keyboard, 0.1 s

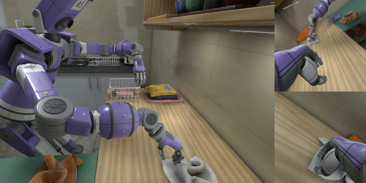R 148 494 501, 0 100 0, 100 0 1, 28, tips 15 26 124, 21 68 125, 4 69 125, -13 69 122. L 13 333 957, 0 100 0, -26 0 97, 35, tips 15 -22 124, 21 -72 125, 4 -72 125, -13 -72 122. Base. Camera 528, 1 38 92, 100 -4 0

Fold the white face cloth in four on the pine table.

R> f5 L> d1 f1 s5
